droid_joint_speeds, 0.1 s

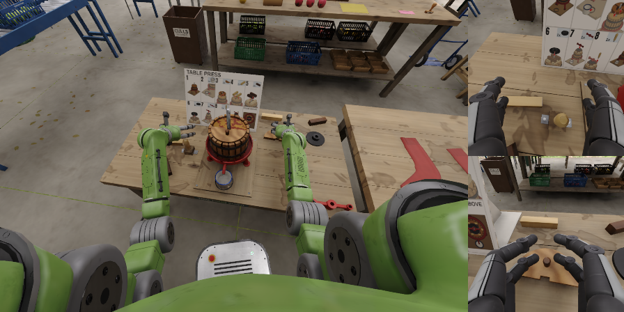R joints 13 -13 58 44 17 -36 91, 693 -324 87, 84 -13 -53, -15 -99 0, 25, tips 18 -21 146, 18 20 145, -18 20 145, -18 -20 145. L joints 5 -9 48 68 31 -69 93, 681 203 139, 76 -12 -64, -16 -99 0, 126, tips 18 74 146, 18 -74 146, -18 -73 147, -18 74 147. Torso joints 653. Base. Camera 102 -8 766, 53 -6 -84, -11 -99 0

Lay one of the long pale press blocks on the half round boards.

[0.00, 0.20, -0.27, -0.17, -0.01, 0.28, -0.14, 0.80, 0.000, -0.033, 0.017, 0.000, 0.047, 0.017, 0.000, 0.037, 0.017, 0.000, -0.047, 0.017, 0.00, -0.01, 0.00, 0.01, 0.00, 0.00, 0.00, 0.00, 0.000, 0.000, 0.000, 0.000, 0.000, 0.000, 0.000, 0.000, 0.000, 0.000, 0.000, 0.000, 0.000, 0.000, 0.000, 0.00]
